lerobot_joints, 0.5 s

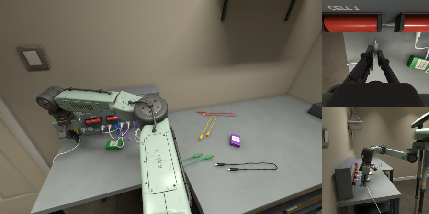R joints -17 107 -93 80 96 -85 66, 583 523 56, 18 11 -98, 51 -86 0, 10. Torso joints 566. Base. Camera 242 24 518, 82 23 -53, 27 -96 0
{"j1.pos": -17.2, "j2.pos": 106.9, "j3.pos": -93.4, "j4.pos": 79.5, "j5.pos": 96.4, "j6.pos": -84.9, "j7.pos": 65.9, "grip.pos": 9, "t1.pos": 566.0, "forward.pos": 0.0, "left.pos": 0.0, "turn_left.pos": 0.0}

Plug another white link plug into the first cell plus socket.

{"j1.pos": -19.7, "j2.pos": 105.5, "j3.pos": -93.7, "j4.pos": 72.3, "j5.pos": 95.4, "j6.pos": -85.3, "j7.pos": 60.8, "grip.pos": 0, "t1.pos": 566.1, "forward.pos": 0.2, "left.pos": 0.1, "turn_left.pos": 0.0}
